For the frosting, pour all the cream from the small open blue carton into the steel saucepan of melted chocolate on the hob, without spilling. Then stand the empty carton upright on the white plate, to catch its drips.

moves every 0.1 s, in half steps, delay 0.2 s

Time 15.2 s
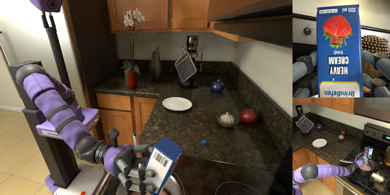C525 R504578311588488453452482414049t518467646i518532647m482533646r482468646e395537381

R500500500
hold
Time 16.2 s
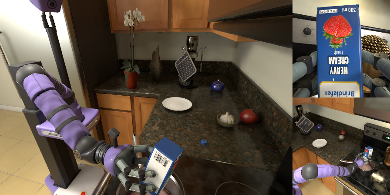C525 R504578311588488453452482414049t518467646i518532647m482533646r482468646e395537381

hold
hold
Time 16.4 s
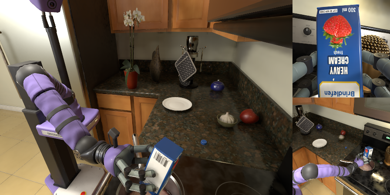C525 R504578311588488453452482414049t518467646i518532647m482533646r482468646e395537381

hold
hold
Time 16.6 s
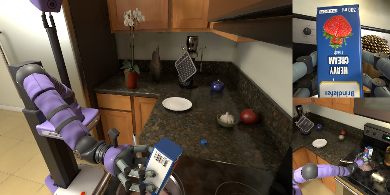C525 R504578311588488453452482414049t518467646i518532647m482533646r482468646e395537381

hold
hold
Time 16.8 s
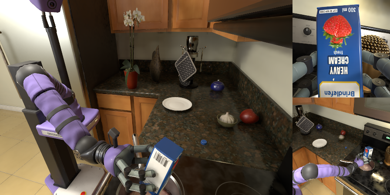C525 R504578311588488453452482414049t518467646i518532647m482533646r482468646e395537381

hold
hold
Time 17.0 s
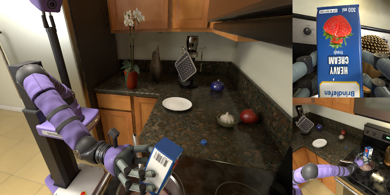C525 R504578311588488453452482414049t518467646i518532647m482533646r482468646e395537381

hold
hold
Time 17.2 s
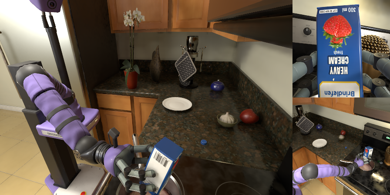C525 R504578311588488453452482414049t518467646i518532647m482533646r482468646e395537381

hold
hold
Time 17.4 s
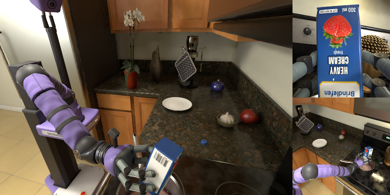C525 R504578311588488453452482414049t518467646i518532647m482533646r482468646e395537381

hold
hold
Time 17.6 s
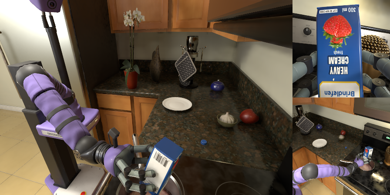C525 R504578311588488453452482414049t518467646i518532647m482533646r482468646e395537381

hold
hold
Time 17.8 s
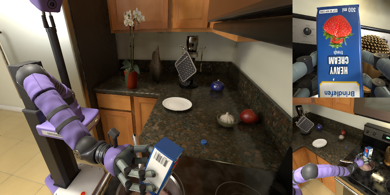C525 R504578311588488453452482414049t518467646i518532647m482533646r482468646e395537381

hold
hold
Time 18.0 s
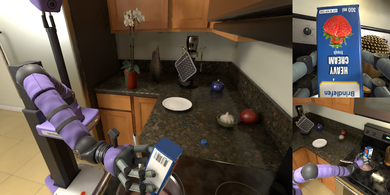C525 R504578311588488453452482414049t518467646i518532647m482533646r482468646e395537381

hold
hold
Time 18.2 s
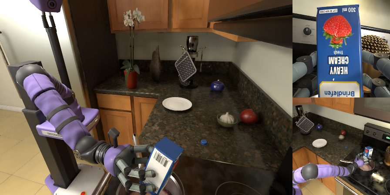C525 R504578311588488453452482414049t518467646i518532647m482533646r482468646e395537381

hold
hold
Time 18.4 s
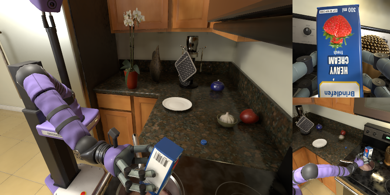C525 R504578311588488453452482414049t518467646i518532647m482533646r482468646e395537381

hold
hold
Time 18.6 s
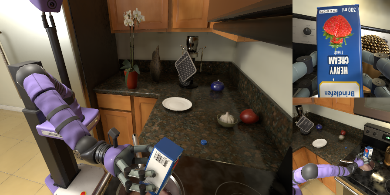C525 R504578311588488453452482414049t518467646i518532647m482533646r482468646e395537381

hold
hold
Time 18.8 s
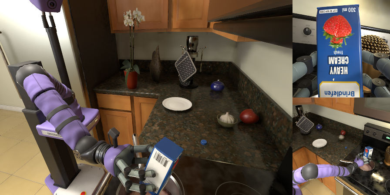C525 R504578311588488453452482414049t518467646i518532647m482533646r482468646e395537381

hold
hold
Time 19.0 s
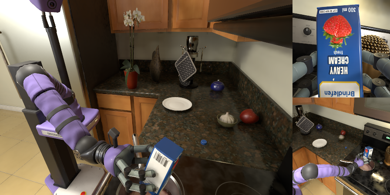C525 R504578311588488453452482414049t518467646i518532647m482533646r482468646e395537381

hold
hold
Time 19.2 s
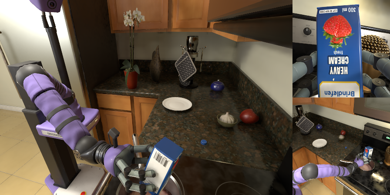C525 R504578311588488453452482414049t518467646i518532647m482533646r482468646e395537381

hold
hold
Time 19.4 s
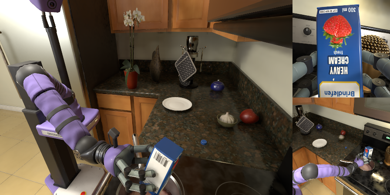C525 R504578311588488453452482414049t518467646i518532647m482533646r482468646e395537381

hold
hold
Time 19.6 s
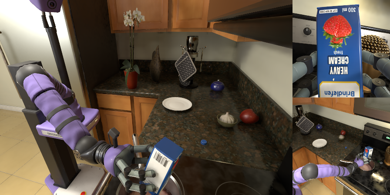C525 R504578311588488453452482414049t518467646i518532647m482533646r482468646e395537381

hold
hold
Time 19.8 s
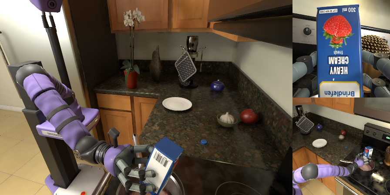C525 R504578311588488453452482414049t518467646i518532647m482533646r482468646e395537381

hold
hold
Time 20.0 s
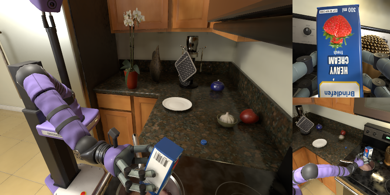C525 R504578311588488453452482414049t518467646i518532647m482533646r482468646e395537381

hold
hold
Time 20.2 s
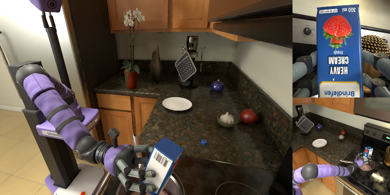C525 R504578311588488453452482414049t518467646i518532647m482533646r482468646e395537381

hold
hold
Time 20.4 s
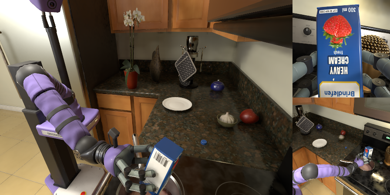C525 R504578311588488453452482414049t518467646i518532647m482533646r482468646e395537381

hold
hold
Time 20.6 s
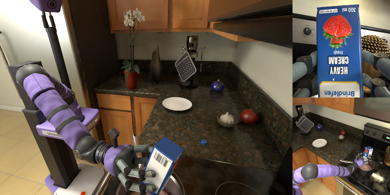C525 R504578311588488453452482414049t518467646i518532647m482533646r482468646e395537381

hold
hold
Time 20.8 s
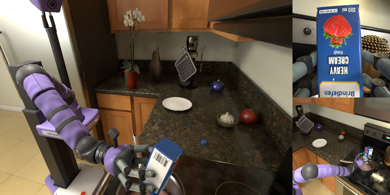C525 R504578311588488453452482414049t518467646i518532647m482533646r482468646e395537381

hold
hold
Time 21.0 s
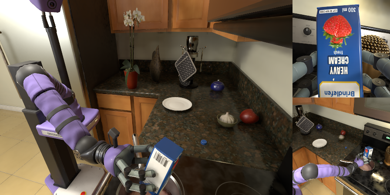C525 R504578311588488453452482414049t518467646i518532647m482533646r482468646e395537381

hold
hold
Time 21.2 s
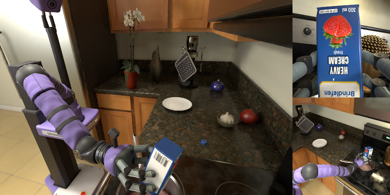C525 R504578311588488453452482414049t518467646i518532647m482533646r482468646e395537381

hold
hold
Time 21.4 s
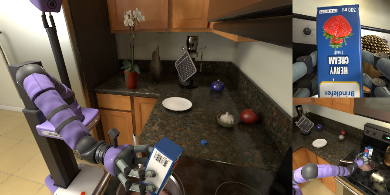C525 R504578311588488453452482414049t518467646i518532647m482533646r482468646e395537381

hold
hold
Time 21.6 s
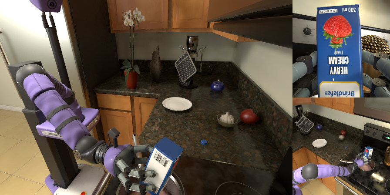C525 R504578311588488453452482414049t518467646i518532647m482533646r482468646e395537381

hold
hold
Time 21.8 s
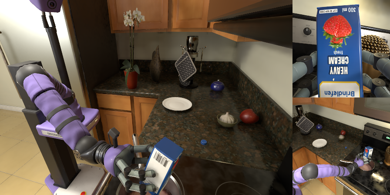C525 R504578311588488453452482414049t518467646i518532647m482533646r482468646e395537381

hold
hold
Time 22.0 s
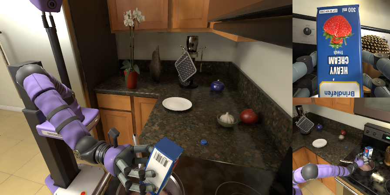C525 R504578311588488453452482414049t518467646i518532647m482533646r482468646e395537381

hold
R500500504494500504500
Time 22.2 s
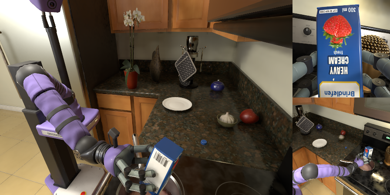C525 R504578311588488453452482414049t518467646i518532647m482533646r482468646e395537381

R504500510487502510500
R510500517475504520500
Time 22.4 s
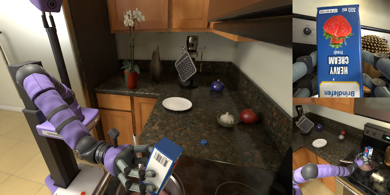C525 R504578311588488453452482414049t518467646i518532647m482533646r482468646e395537381

R515500521463504528500
R521498528453504535500
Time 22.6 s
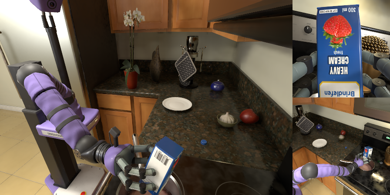C525 R504578312588489453452477415049t518467646i518532647m482533646r482468646e395536382

R526496532447506541500
R528490531444504542500
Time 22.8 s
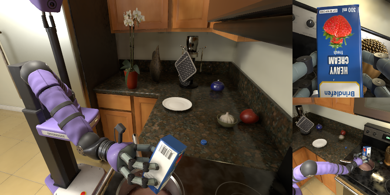C525 R506578315588491454454460421049t518467646i518532647m482533646r482468646e398534385

R527488530444502542500
R522490526444502542500
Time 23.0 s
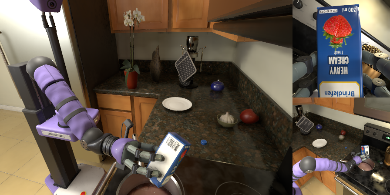C525 R509578318588495453461438432049t518467646i518532647m482533646r482468646e402531389

R517492522444500542500
R509494515445498540500
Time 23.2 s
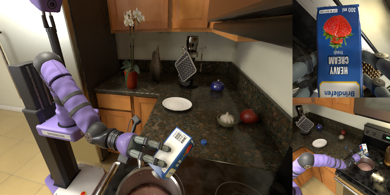C525 R512577321588499453472419448049t518467646i518532647m482533646r482468646e406528394

R501496507445496540500
R500498506445494540500
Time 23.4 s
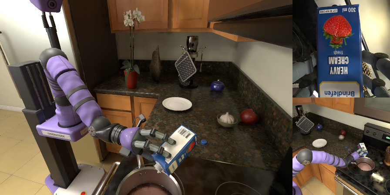C525 R514576324588503453486407467049t518467646i518532647m482533646r482468646e409525399

R498498506444488536500
R501494518446476521500
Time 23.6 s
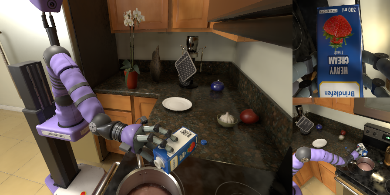C525 R514576325588506453501401488049t518467646i518532647m482533646r482468646e411524402

R505490530447462509500
R509490547448454505500
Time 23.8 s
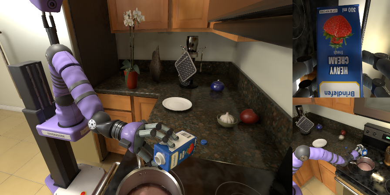C525 R514576326589509456515402510049t518467646i518532647m482533646r482468646e412523404

R514490562449452503500
R518490577449452503500
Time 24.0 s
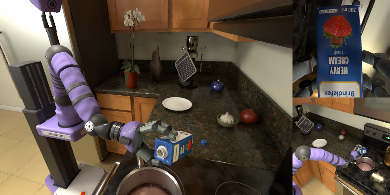C525 R515575329594504467516407533049t518467646i518532647m482533646r482468646e412524402

R521490591449454503500
R526490606449454503500
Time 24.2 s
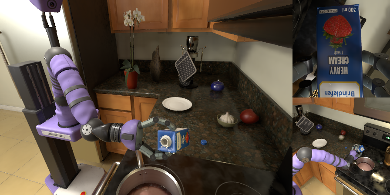C525 R516574337599501484509416553049t518467646i518532647m482533646r482468646e412526400

R529492615451456504500
R530494616455460503500
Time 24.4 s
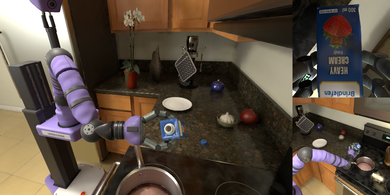C525 R519573347600501501500428569049t518467646i518532647m482533646r482468646e413526400

R530494618460464503500
R530498618464468503500
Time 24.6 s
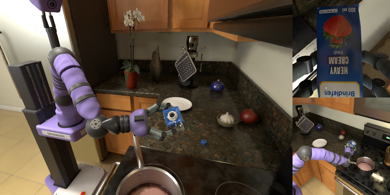C525 R522572360598504518488442581049t518467646i518532647m482533646r482468646e415525403

R530500618468470504500
R529500620471472503500
